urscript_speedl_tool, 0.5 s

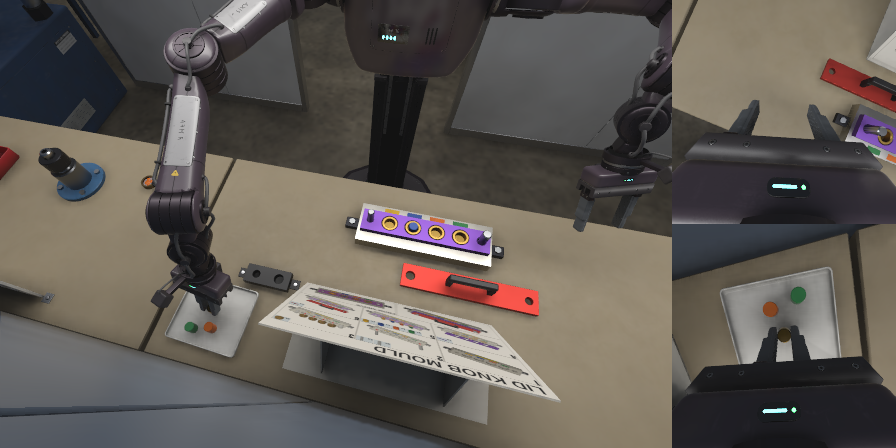R -312 730 184, -13 94 -31, -92 -1 38, 19. L 512 624 321, 4 87 -50, -100 0 -8, 70. Base. Camera 767, -4 88 47, 100 4 0

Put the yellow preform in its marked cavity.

speedl(in_tool([-0.003, -0.045, -0.139, 0.08, 0.03, -0.22]), a=5) # right
rq_move(225) # right
speedl(in_tool([0.000, 0.001, -0.001, 0.00, 0.00, 0.00]), a=5) # left
rq_move(94) # left
set_base([0.000, 0.000, 0.000])
